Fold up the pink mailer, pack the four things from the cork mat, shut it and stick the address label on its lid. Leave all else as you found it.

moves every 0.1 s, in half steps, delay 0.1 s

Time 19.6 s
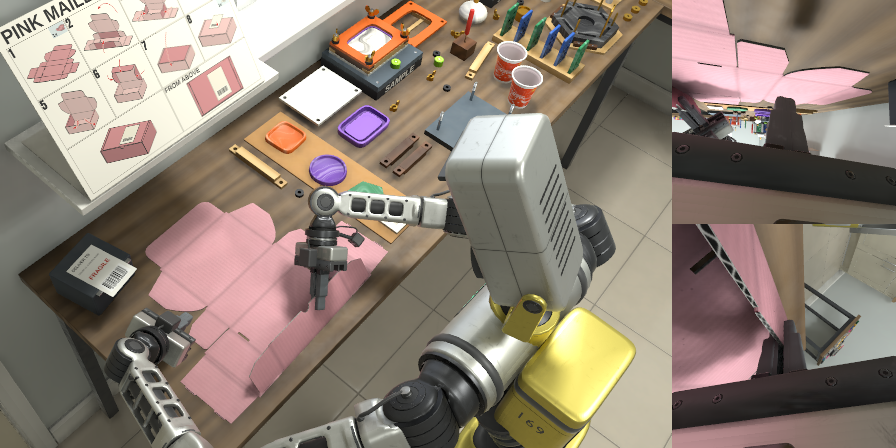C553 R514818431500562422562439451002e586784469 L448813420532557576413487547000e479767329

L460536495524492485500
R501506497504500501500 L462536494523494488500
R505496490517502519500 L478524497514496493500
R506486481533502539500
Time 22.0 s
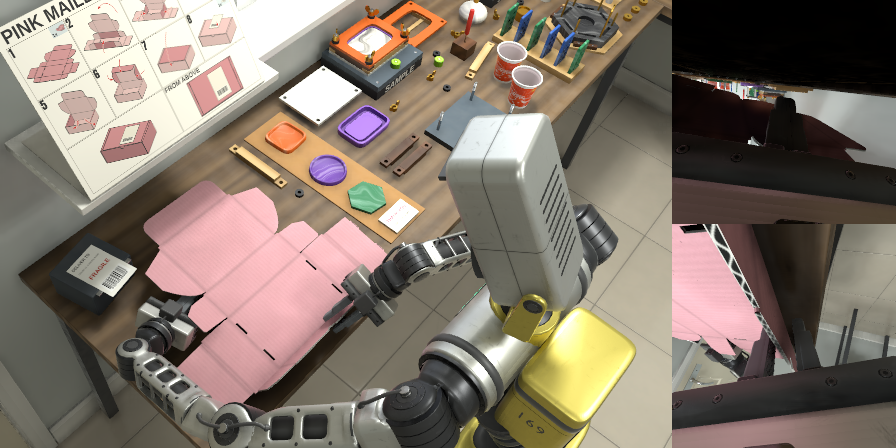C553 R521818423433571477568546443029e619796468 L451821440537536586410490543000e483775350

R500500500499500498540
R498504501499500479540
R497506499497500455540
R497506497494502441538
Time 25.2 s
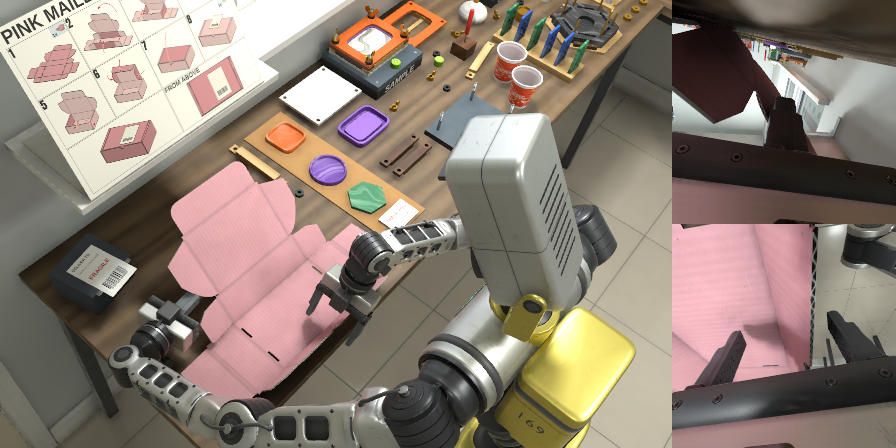C553 R521820423460589477578520441076e607793469 L456810438551512585414497551000e485777354

R512484509507500561469
R508490504505500539500
R504496501502500516500
R500500500 L500502500
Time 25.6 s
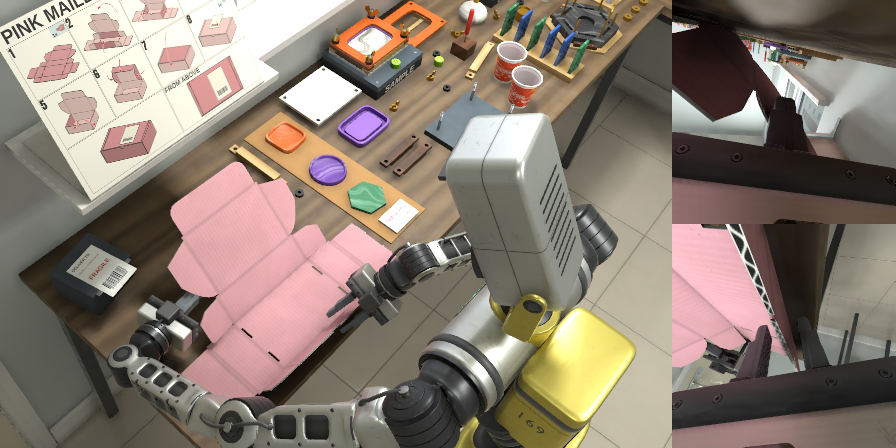C553 R523818424432570480567548443030e623795468 L456810438551512585414498552000e485777355

R500502500500500500470 L500502500
L495510504497496503500
L489522506493490509500
L483528493488488515500
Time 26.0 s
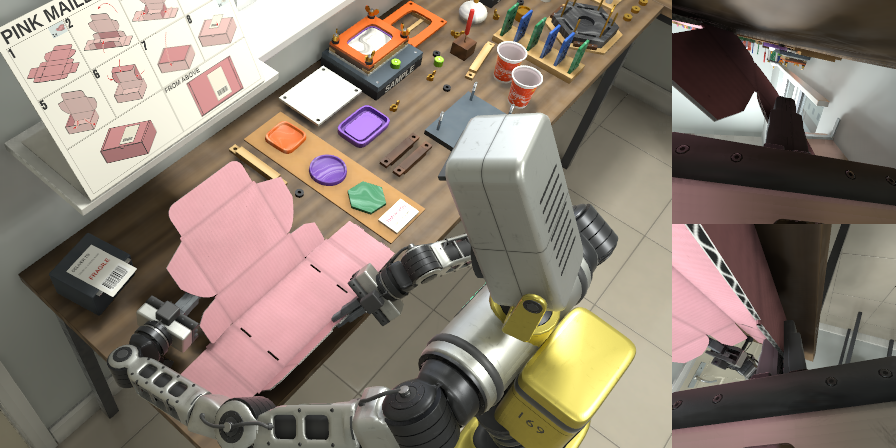C553 R523818425431570480566549443002e624795468 L455812438549515586413497550000e485778354

L476528473483488519500
L468524450476488523500
L462522433474488528500e485482410
Re498496507 L452520417471488533500e483468410
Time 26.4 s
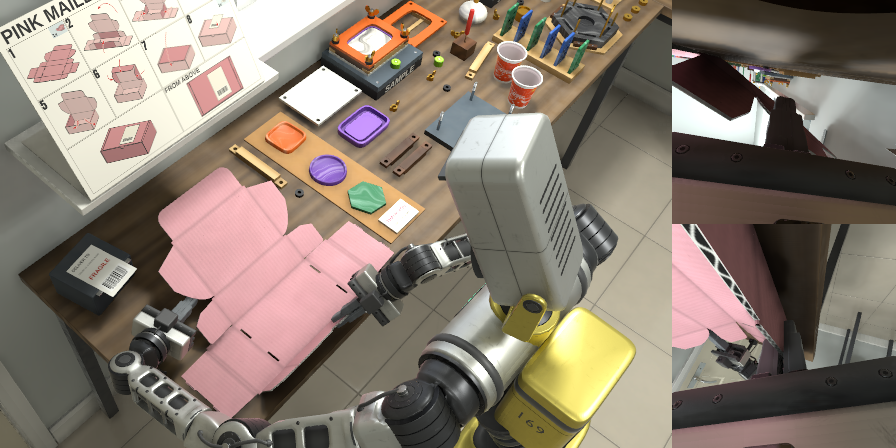C553 R523818424431570480566549443002e623796468 L450817431538533586410490543000e483777339

R500498500 L446520413469490532500
L463512443480494522500
L486504479
hold
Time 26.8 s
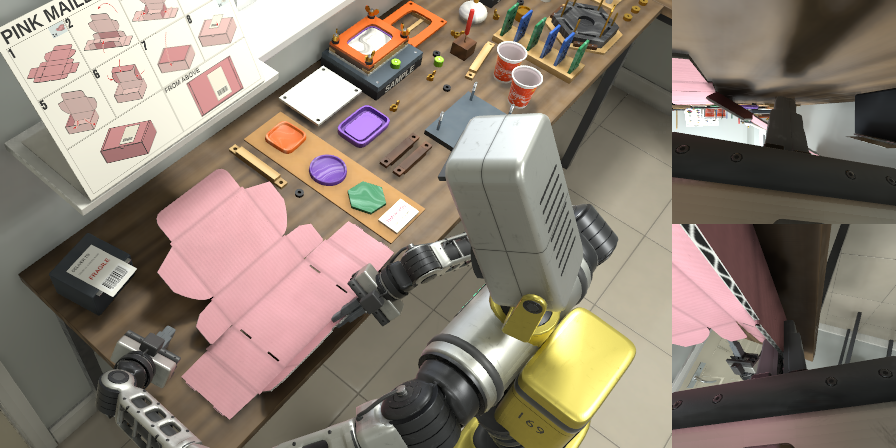C553 R523818424431570480566549443002e623795469 L441820417524553581411480540000e482772328

hold
R500502500 L524510490496500501500
R500504500 L547520482493500505500
R500506500 L548520498
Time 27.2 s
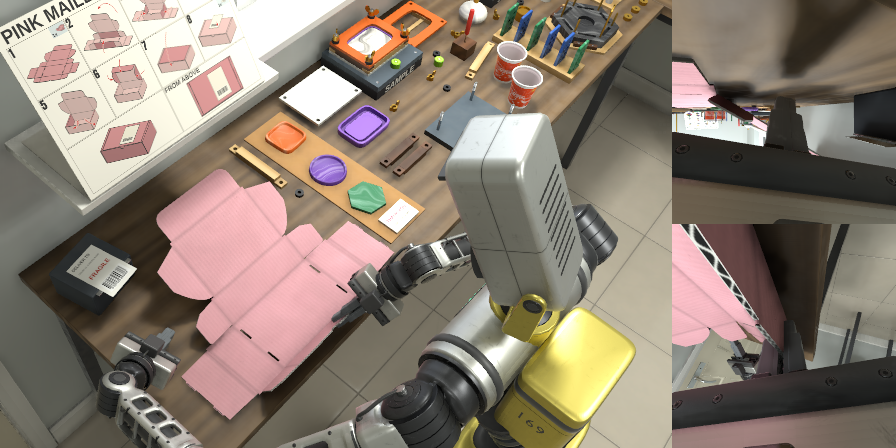C553 R523818424431570480566549443002e623795469 L444822416524555580411480540000e483772323

L538512525
L535506539
L535498534
L538474517
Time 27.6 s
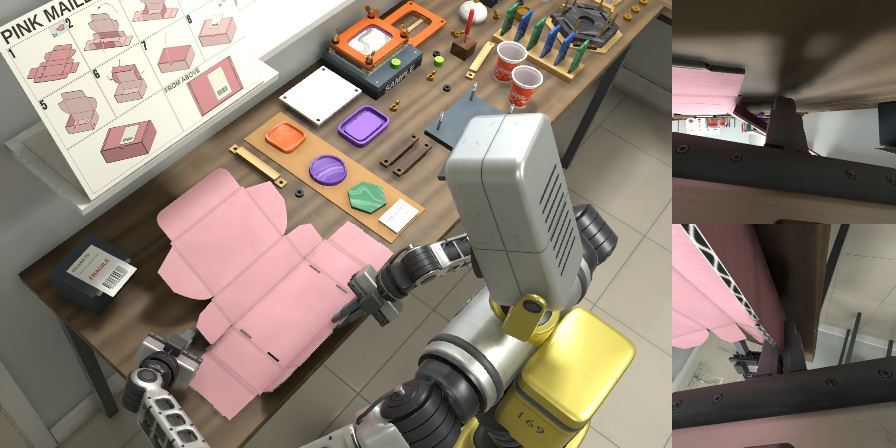C553 R523819424431570480566549443002e623795469 L453824420523556579411479541000e484773323

L540452499497500503500
L544444499489500510500
L551450512481500517500
R501502502 L555464530474500522500
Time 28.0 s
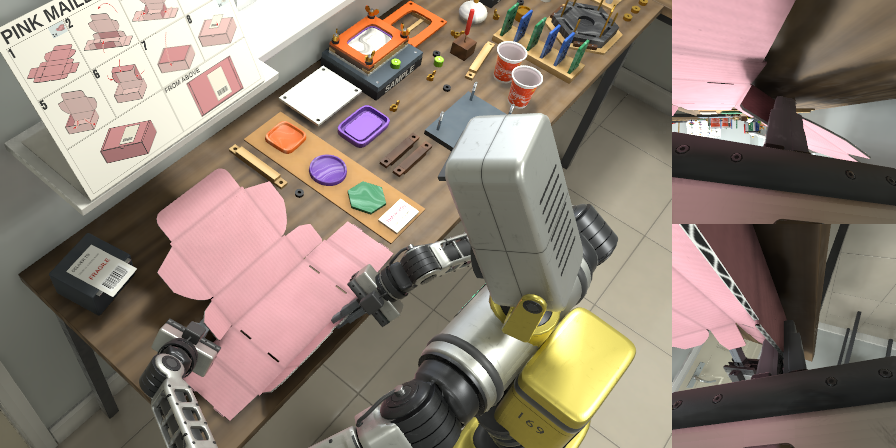C553 R523819424431569479566549443002e624795469 L462815422520562576412477542000e482765316

L553480543474500522500
L544498554481500517500e479492556
L534516560487500511500e486510564
L518536557e497524563
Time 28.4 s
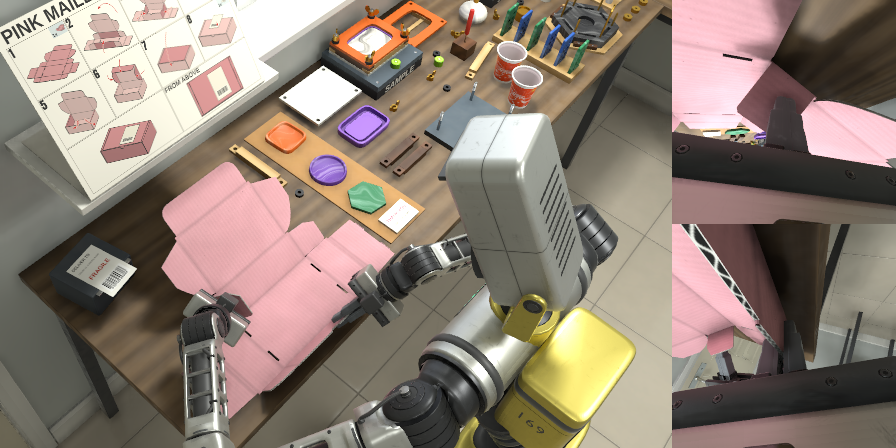C553 R524819425431570480566549443002e624795469 L472812431510575565416472546000e478763327

L506546549
L500532530
L502506506499500498500
L501464466497506491500
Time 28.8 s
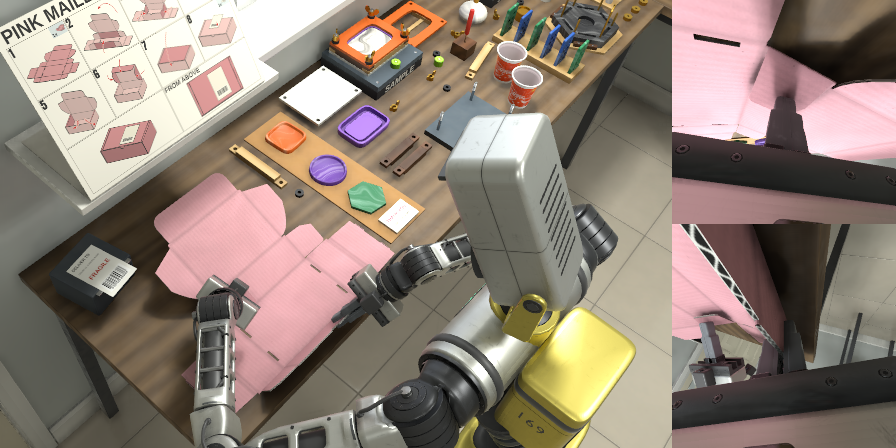C553 R523819425431570480566549443002e624795469 L473819440509577563416472546000e478767334

L501430432493514481500
L513422411493514481500
L531436400493512486500
L547462392
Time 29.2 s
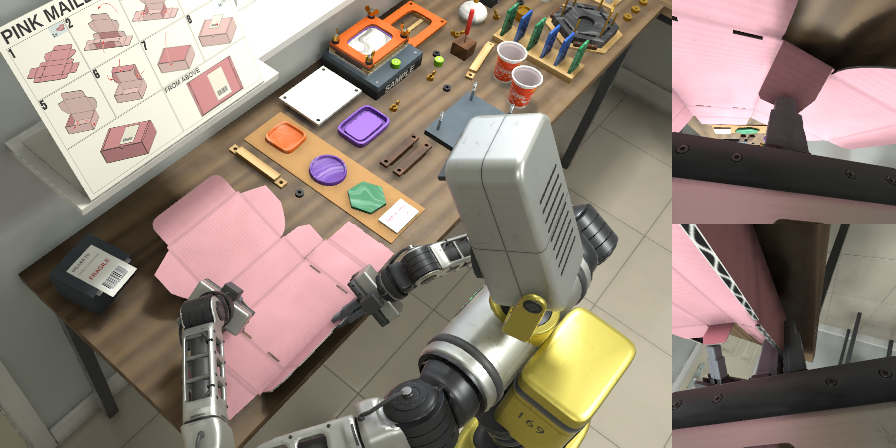C553 R523819424431570480566549443002e624795469 L476806425522578559417483554000e478758320

L559482390497502499500
L565492390499500503500
L566494392499500504500
L566500392497500503500
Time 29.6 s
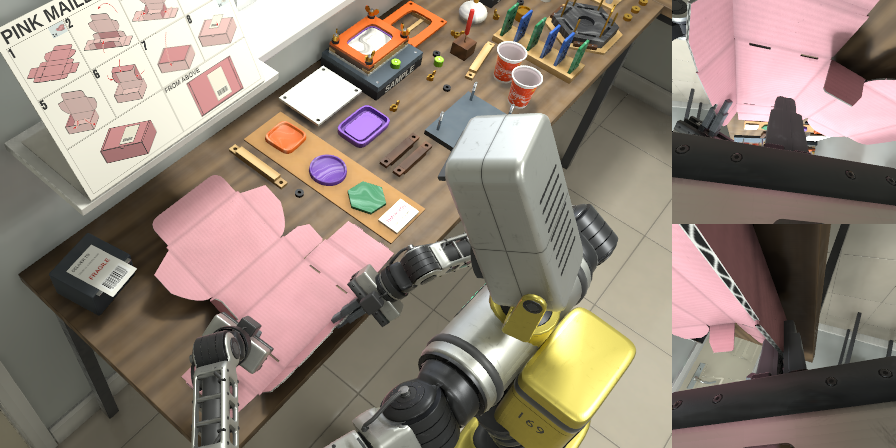C553 R523819424431570480566549443002e624795469 L488802403523579557418484555000e486746298

L564512399497498503500
L548542437
L529574475
L516594503
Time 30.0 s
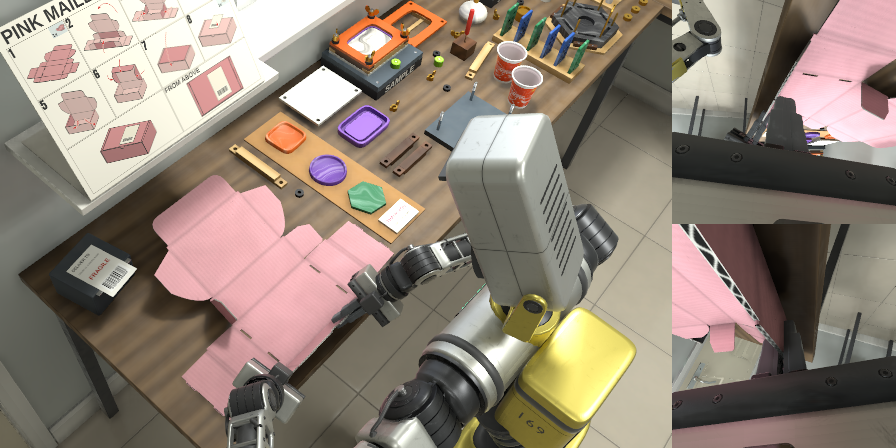C553 R524819424431570480566549443002e624795469 L499807386520580557418482554000e493736289

L503588514
L478542521497502499500
L454494527494506496500
L451468541490510491500
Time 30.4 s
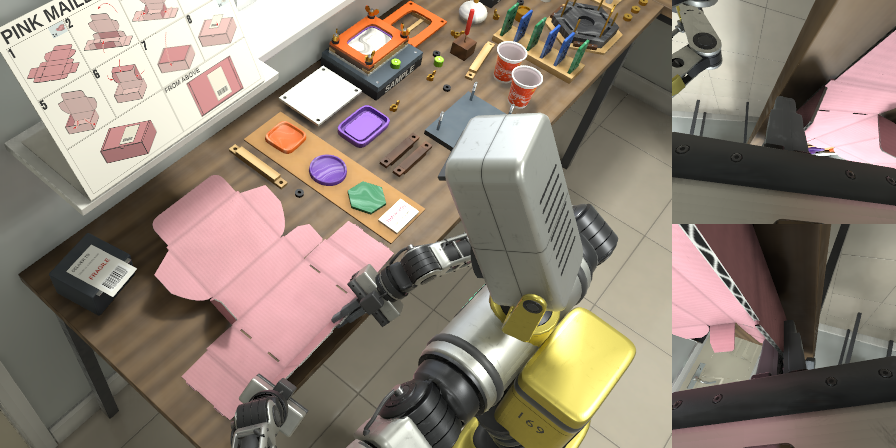C553 R523819425431570480566549443002e624795469 L497821389522580556418484555000e489746294

L464464555489512487500e467534552
L486468564489512487500
L507476568490510489500
L531488563493506492500
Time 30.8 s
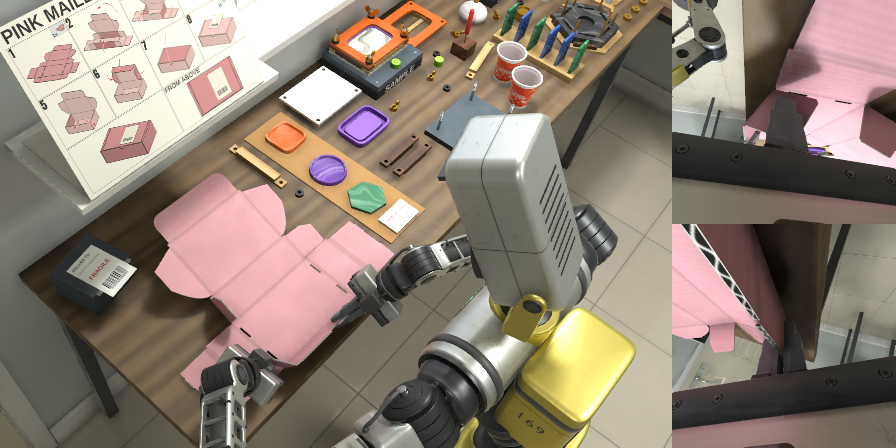C553 R523819425431569480566549443002e624795469 L492814401534582547423496563000e482754307

L548500553497504497500
L563512535
L562518521
L542514506
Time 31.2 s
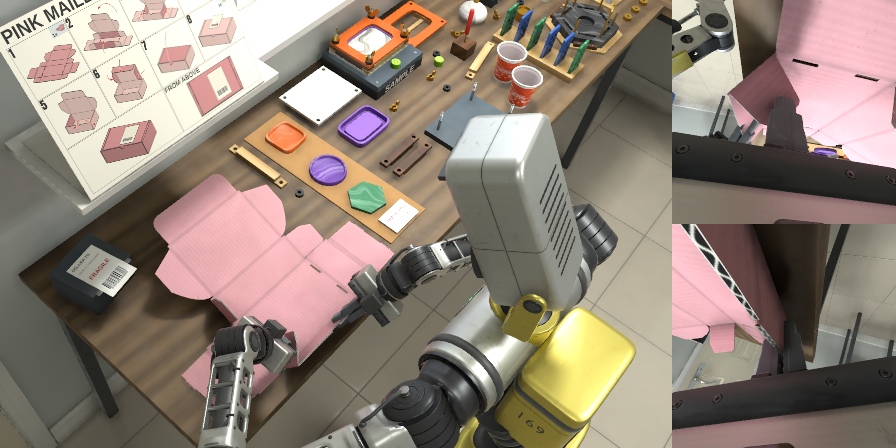C553 R524819425431570480566549443002e624795469 L502815410537582544424500565000e480760315

L517506500
hold
hold
L460476489504500494500
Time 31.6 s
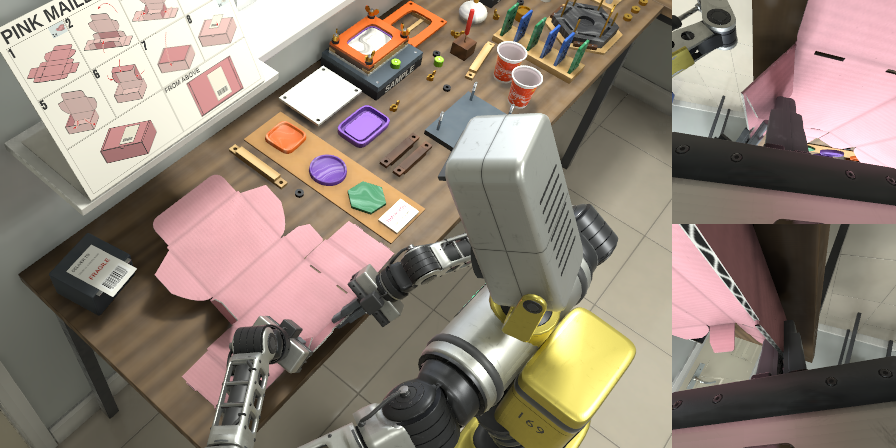C553 R524819424431570480566549443002e624795469 L506816411537582544424500565000e480760316

L421454475509500490500
L399454455513500489500
L402470437513500489500
L406488419513500489500
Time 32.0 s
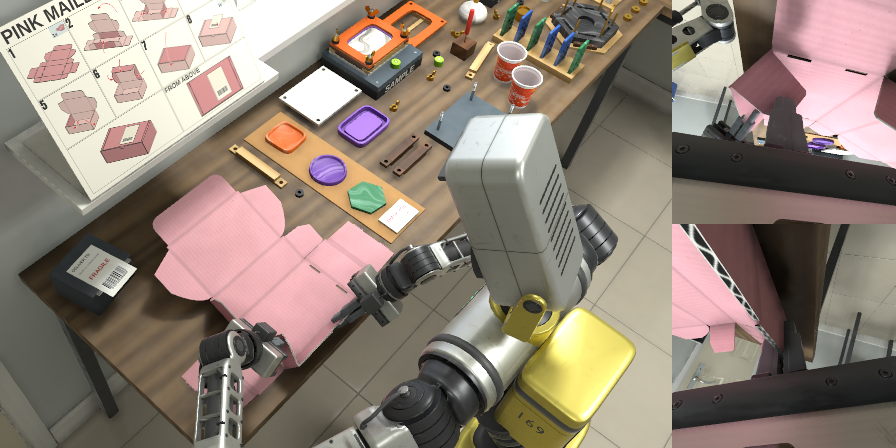C553 R523819424431570480566549443002e623795469 L490808404542576549424500565000e483753306

R500496500499500498500 L412500406513500489500
R498472501494500494500 L412508401513500489500
R497444503490500489500 L416516405515500488500
R497436503489500487500 L437544429521502482500
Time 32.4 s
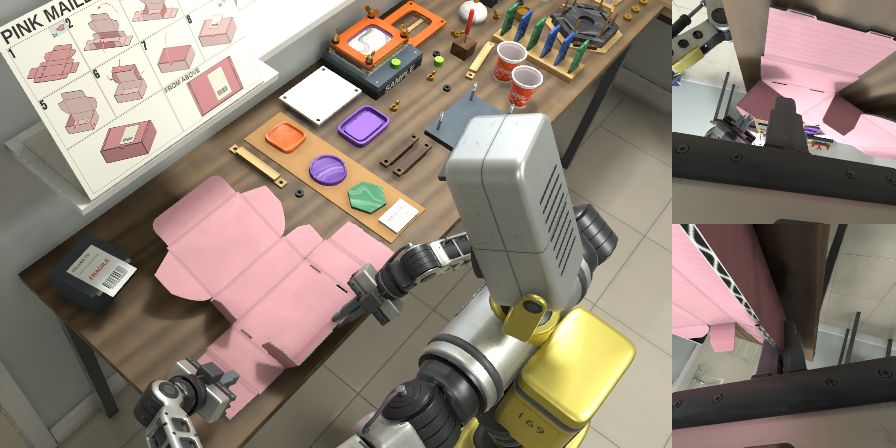C553 R523815425434571478568545442002e620794471 L471808384548567556424500565000e486749298

R496440501490500489500 L461574454528502477500
R496456501493500492500e470482517 L488574485522500479500
R498478501 L513544512511500490500
L531518534
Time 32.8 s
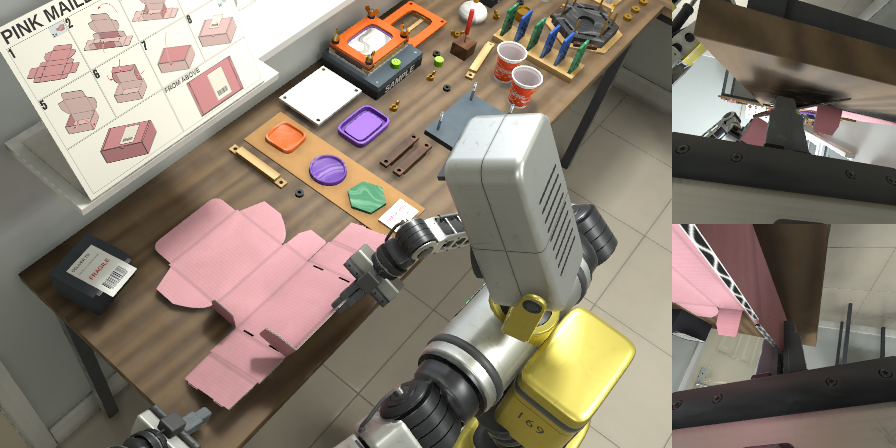C553 R523804425439575474571536439002e613790474 L464821376557549566424500565000e486759304

L536506542e498496501
R500516500501500504500 L528498532
R502544499507500508500 L512488517
R503564497511500513500 L503484503
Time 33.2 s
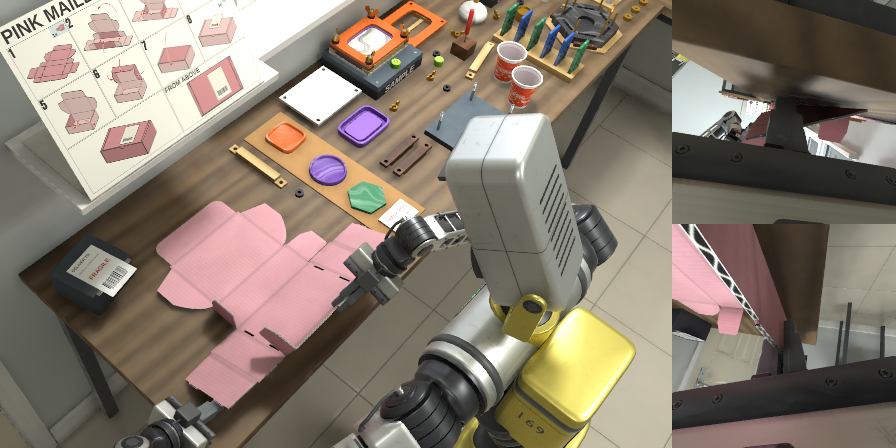C553 R523806425438574474570538440002e616792473 L470822383557549566424500565000e485759304

R505572496512500515500 L500480500
R504556499510500511500 L508468510
R504528499 L524446527499500503500
L536430542494500506500
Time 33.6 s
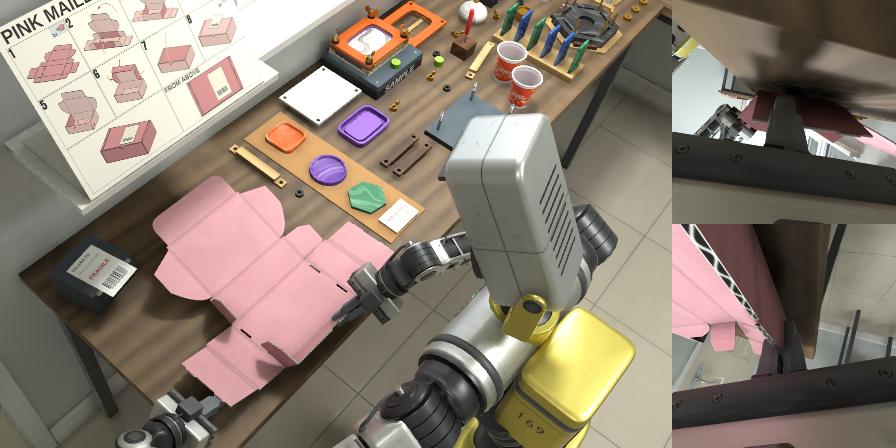C553 R523818425431569480566549443002e624796468 L472816385557550566424500565000e486755302

L542426547487500511500
L546434552484500514500
L550446559486500514500
L555458566489500510500
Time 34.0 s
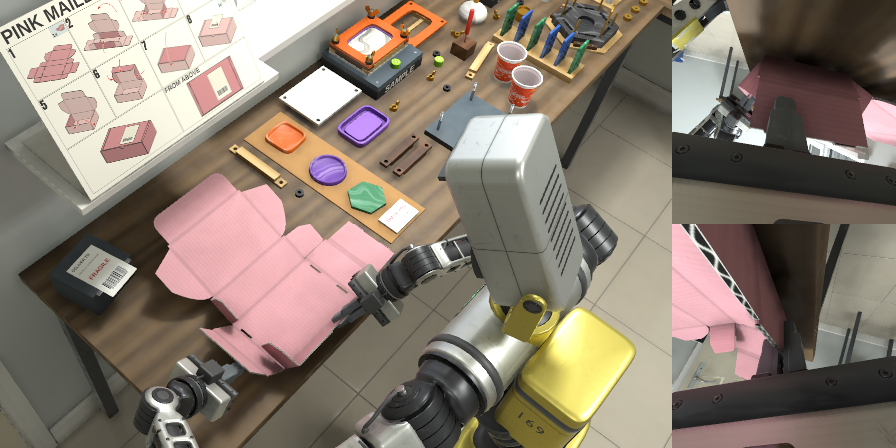C553 R524819425431570480566549443002e624795469 L481802395552561560424499565000e485749301

L560470568490500508500
L548482553493500505500
L524494527
hold
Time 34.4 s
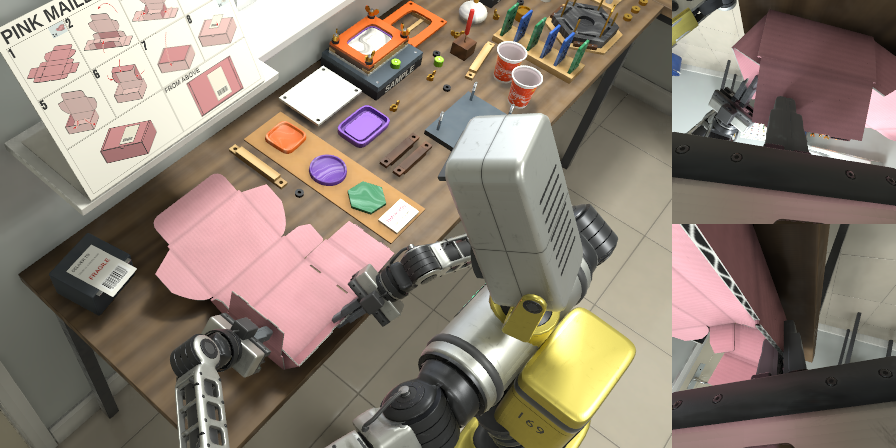C553 R524819425432570480566548443002e624795469 L492796407549567556424500566000e482752307

hold
hold
hold
L529504467501492508500
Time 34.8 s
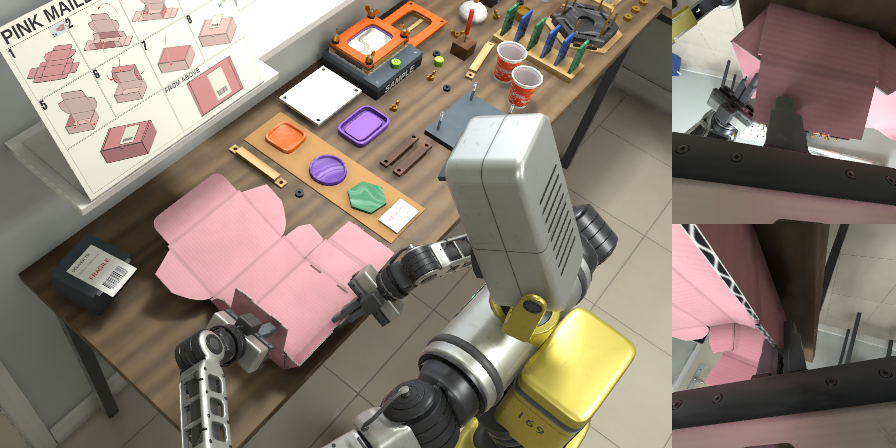C553 R524819425432570480566548443002e624795469 L492796408549567556424500565000e482752307

L555510438504484518528
L567516449509488526500
L559524481511494532500
L555528500514498535500
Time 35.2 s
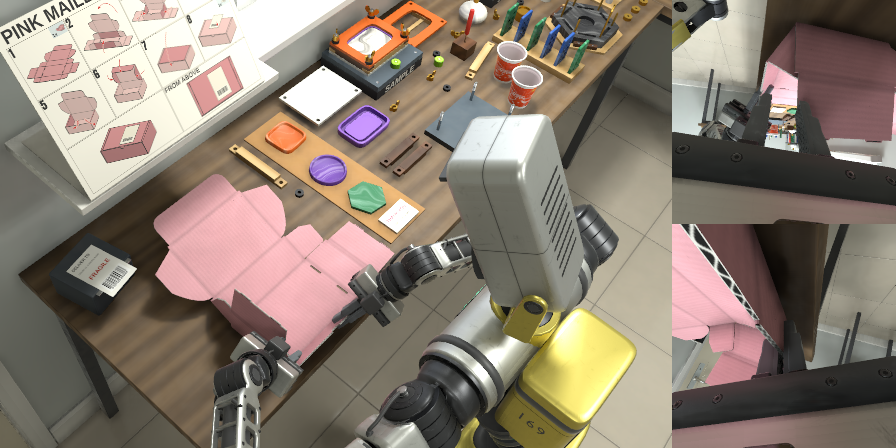C553 R524819424432570479567548443002e624795469 L504800399531571564421482558028e489743294

R498500501 L548530511514502533500
L538530523511504532500
L532532531509504533500
L528536537508504529500
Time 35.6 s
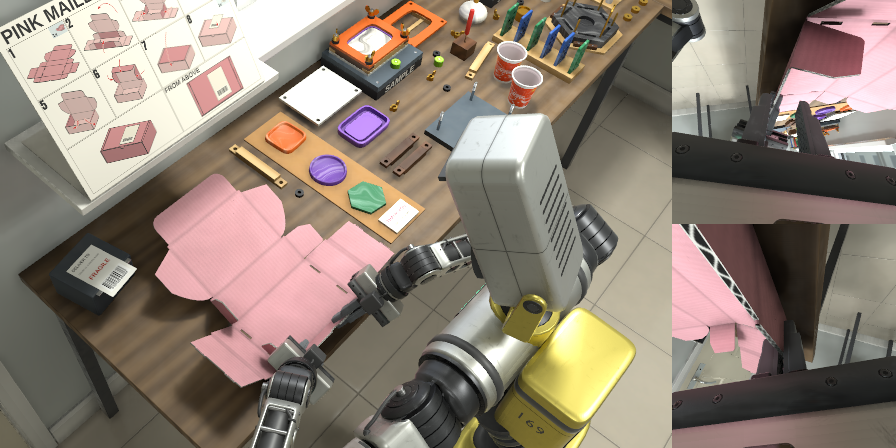C553 R524819424432570480566548443002e624796468 L513806403516570569429459558028e488749297

L520546550507502519500
L512556557503500509500
R500500500 L506548549
L503530533e508548529
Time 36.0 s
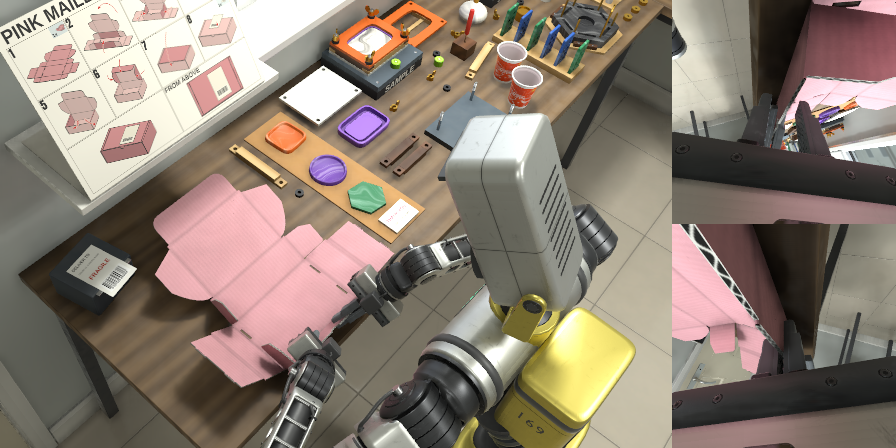C553 R524819424432570480567548443002e624796468 L516816414510569571433451557028e487766307

L501514515
L501504502500500500472
hold
hold
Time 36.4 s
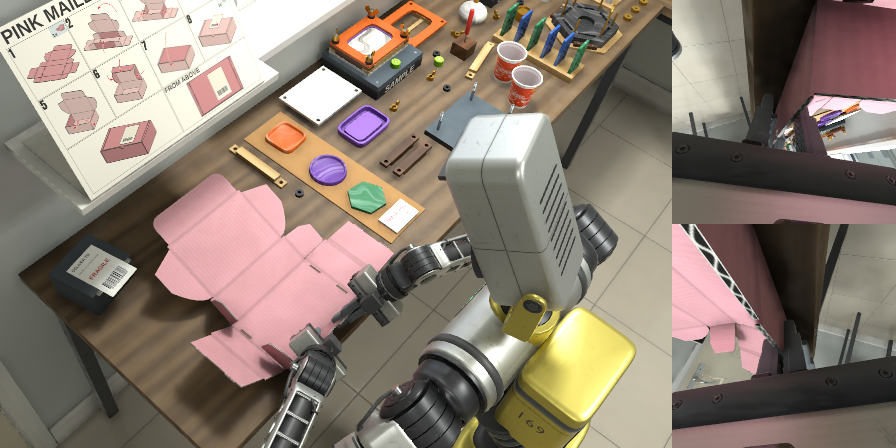C553 R524819424432570480567548443002e624795468 L516818415510570571434451557002e488769309

L500500500
hold
hold
R500500500500500500521
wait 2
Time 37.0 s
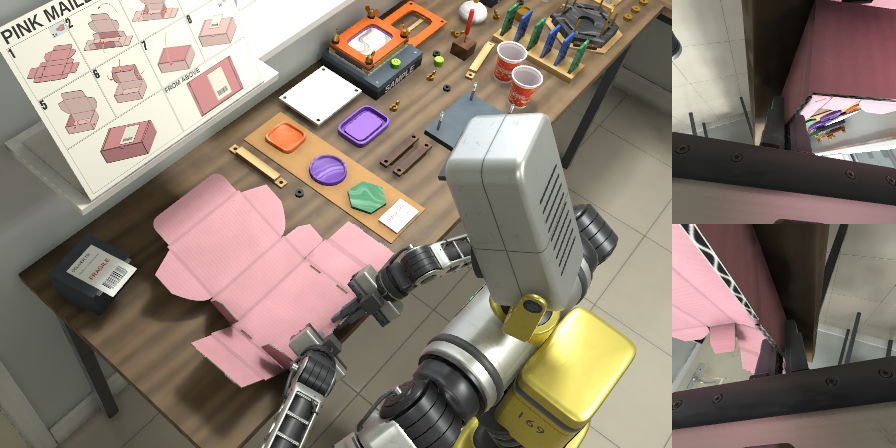C553 R524819424432570480567548443023e624795468 L516818415510570571433451557003e488769309

hold
R507492502
R529468509e522484522
R553450519496502499500e539470533
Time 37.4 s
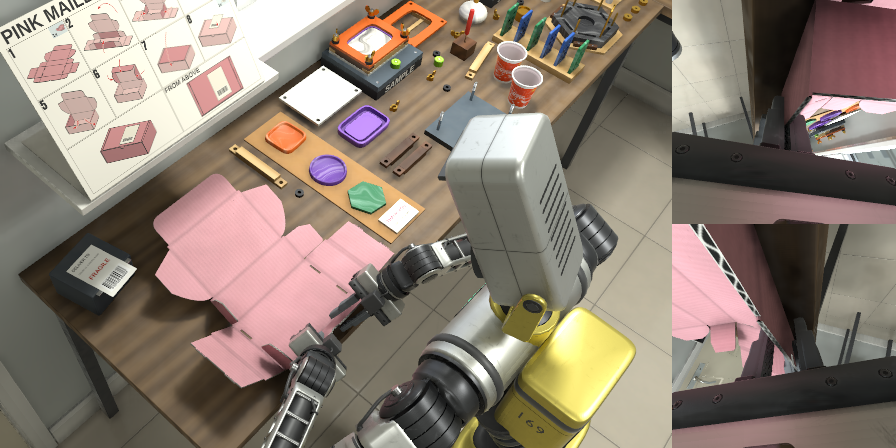C553 R526816425432570480567548443023e625794470 L516818415510570571434451557003e488769309

R565448528485506493500e551458537
R568458538474512481500e558450539
R570476550465516472500e565438541
R569498558464516470476
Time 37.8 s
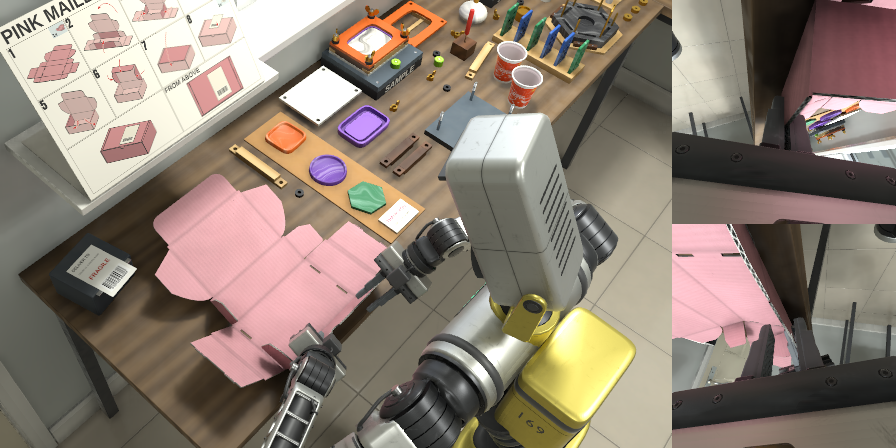C553 R541807433438574473566530431023e638783479 L516818415510569571434451557003e488769309

R562524563479508476500
R548550553495500485500
R522572533506498492500
R496570518508500493500
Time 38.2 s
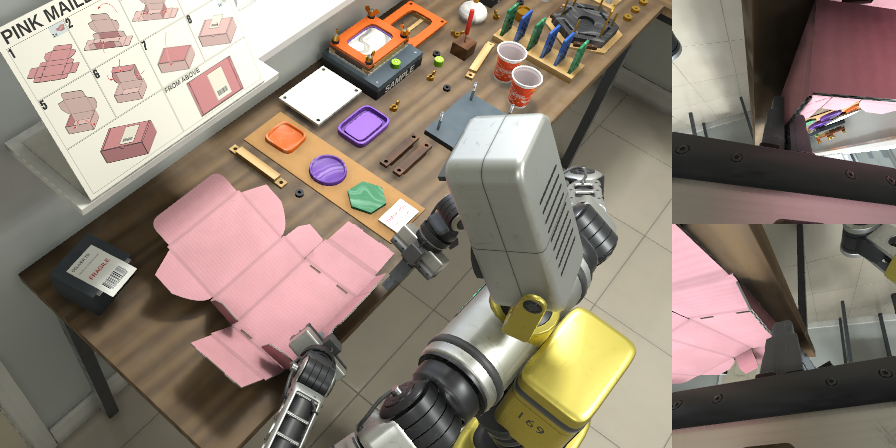C553 R550817444447579469567516427000e649775481 L516818415510570571433451557003e488769309

R477528531502498495500
R465486546498496494500
R451466541492492490500
R440466521489488487500
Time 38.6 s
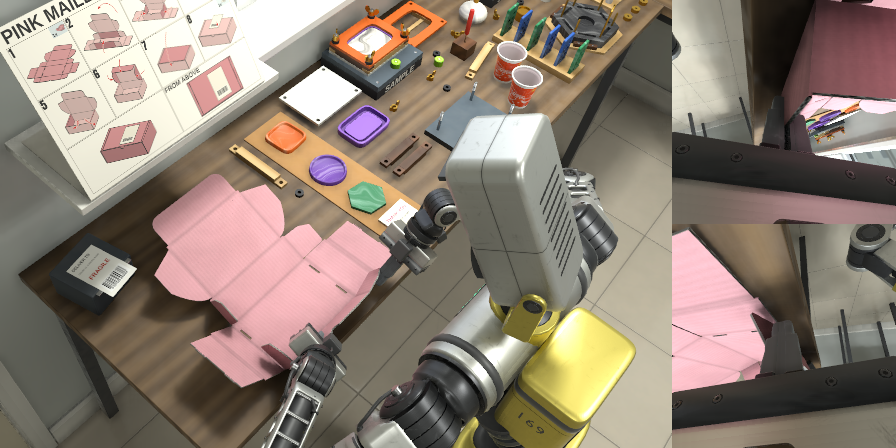C553 R543817451452581466570511429000e640777482 L516818416509569571433451556003e488769309

R434470500489488487500
R435480478492490488500
R443492458494494494500
R457502443497496497500e441514489
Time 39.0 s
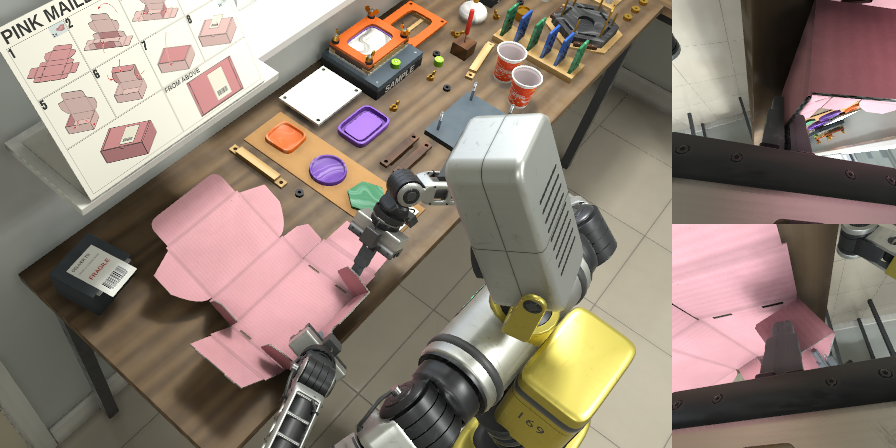C553 R530813447462582457575501434000e621781483 L516818415510570571433451557003e488769309

R479514433
R491518438 L501500502
R499512462
R500504487
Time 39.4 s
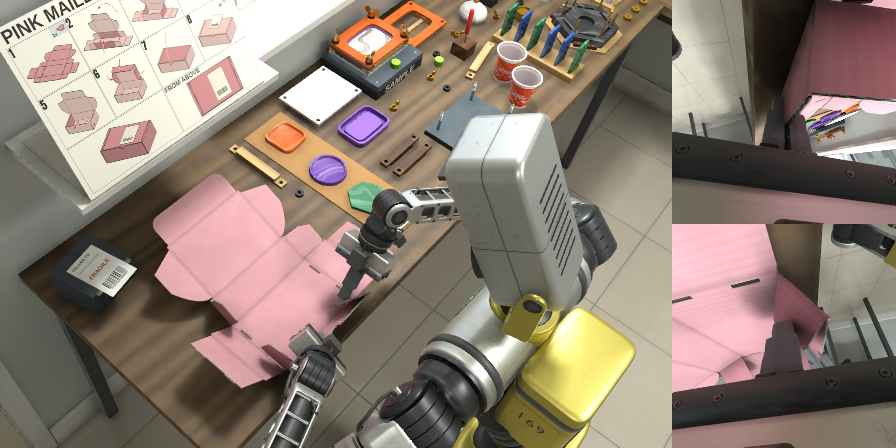C553 R527816436463582457576500435000e615784480 L516818415510570571433452557003e488769309

hold
hold
hold
R509488544500504506500
R514476588501508515500
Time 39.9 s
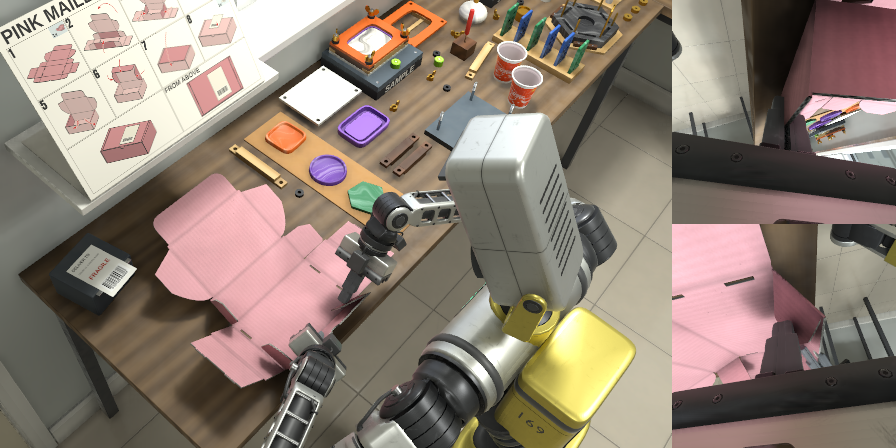C553 R528815439461582457575501434000e618783481 L516818415510570571434452557003e488769309

R510478613498512520500
R498490615497512522500 L499498498502500499500
R487504621494512525500
R477514622492514526500 L500498500503500497500
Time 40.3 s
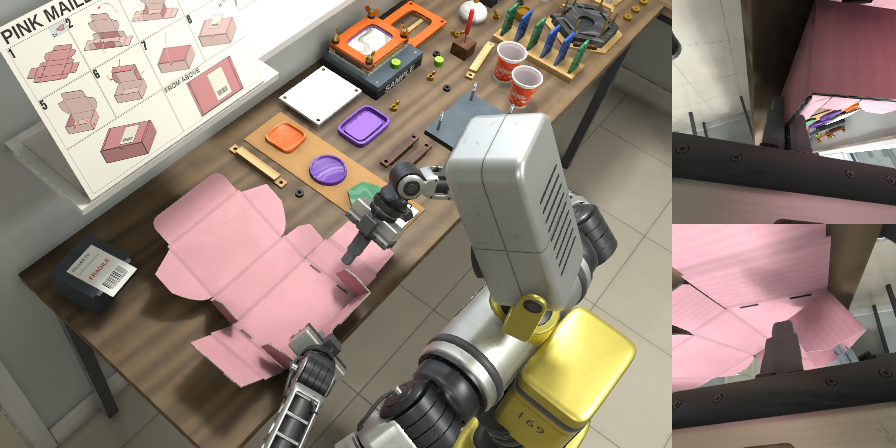C553 R528812463445573459569511428000e630779483 L516818415510569572434451557003e488769308

R468524621492516526500
R461532613494516525500 L500500500
R451540602497514520500 L500500500500500500500
R442546584499514515500
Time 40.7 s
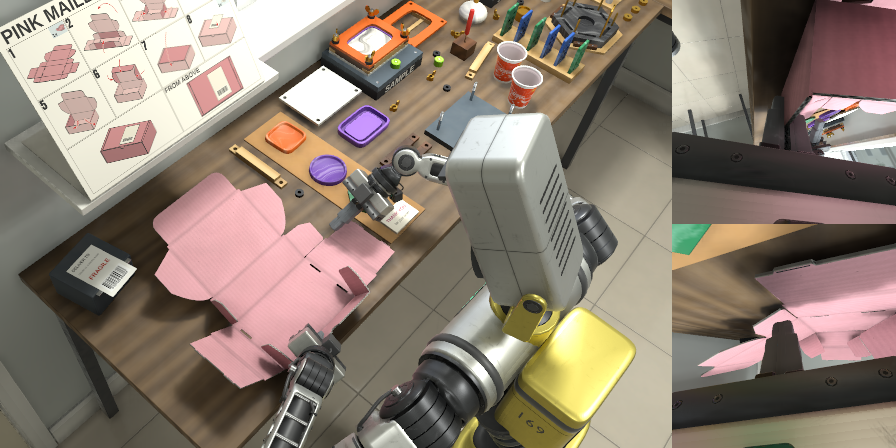C553 R520819488429560463557518420000e625783481 L516818415511568572433451556003e488768308

R446534534500508511500
R459518485
R465504461
R470496457
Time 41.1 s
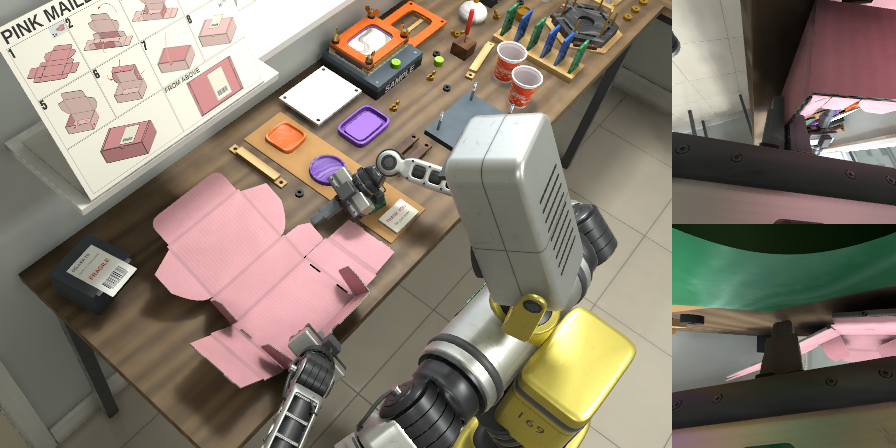C553 R510824489425556465554521418000e617786478 L516818415511568572433451556003e488769308

R486474460e507494508 L500502500500500500500
R501450461503500497500e521482518 L501502502498500501500
R501444455513500489500
R489454445521500480500 L503500501499502503500
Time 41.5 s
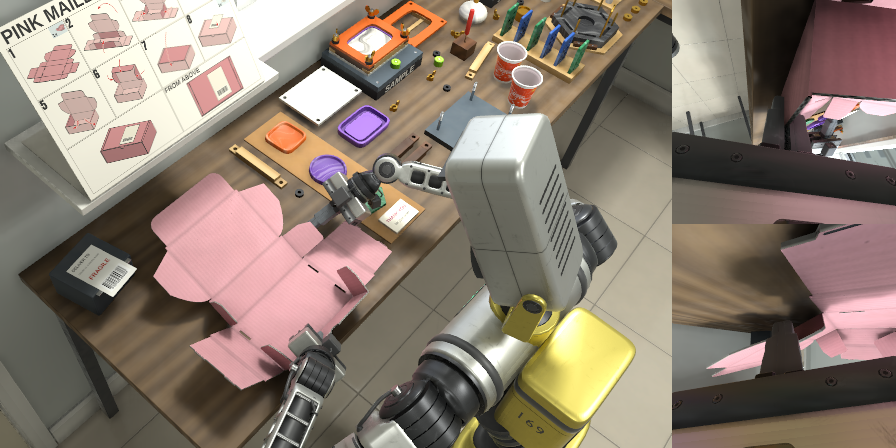C553 R509816480427560468554522419000e619783481 L516818415510569572433452556003e488769308

R473470442526500476500 L502502499
R461484444526500478500
R453502451519500483500
R449520458511500490500
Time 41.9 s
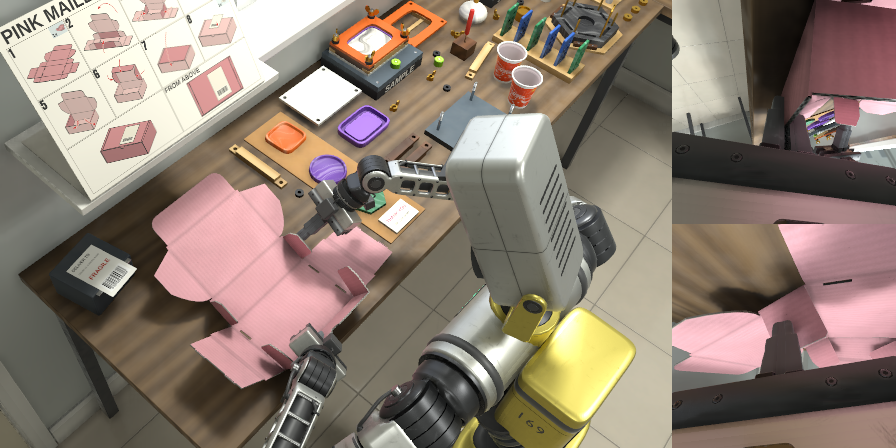C553 R502812469438575480558528423000e608780482 L516818415509569572433451556003e488769309

R450538471
R458548483
R476536492500500500500
R492514496
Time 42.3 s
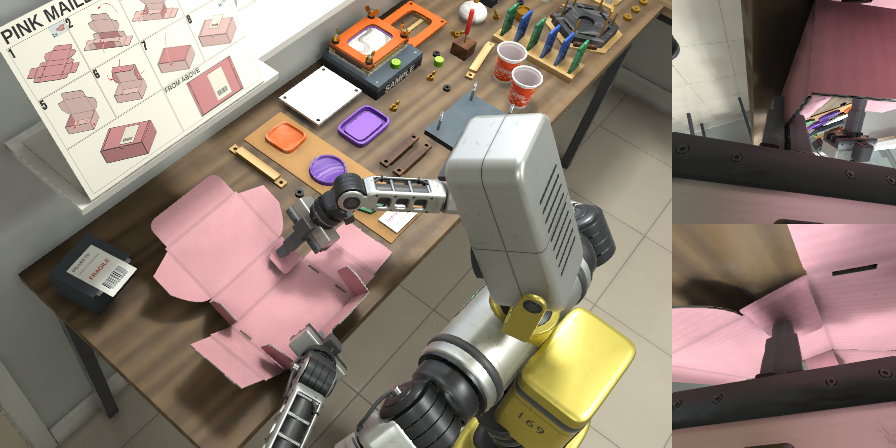C553 R493820464439577481559528424000e599782477 L516818415509569571433451556003e488769309

hold
hold
hold
R539472503490496497500
